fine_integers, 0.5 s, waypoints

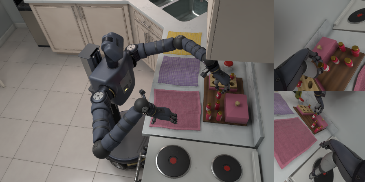R 469 -221 1082, 0 0 -100, 82 58 0, 96, tips 15 -12 123, 21 106 124, 4 106 125, -13 107 122, -28 104 102. L 696 126 1036, 0 0 -100, -98 17 0, 12, tips 14 -34 124, 24 -63 125, 6 -60 124, -9 -41 56, -21 -40 51. Base. Camera 752 -866 2196, -35 54 -77, 90 42 -11
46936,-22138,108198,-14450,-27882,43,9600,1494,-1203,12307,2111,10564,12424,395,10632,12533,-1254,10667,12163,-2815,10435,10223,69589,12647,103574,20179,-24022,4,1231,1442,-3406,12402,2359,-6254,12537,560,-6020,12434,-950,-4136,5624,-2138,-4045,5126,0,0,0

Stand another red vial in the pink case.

46956,-22045,108191,-14450,-27884,46,9600,1492,-1200,12307,2113,10562,12425,393,10631,12533,-1256,10666,12164,-2816,10434,10224,69265,18022,105574,20263,-23966,-69,31,1642,-5206,11802,2159,-5154,12136,560,-5320,12133,-1051,-4329,5534,-2101,-4047,5121,0,0,0
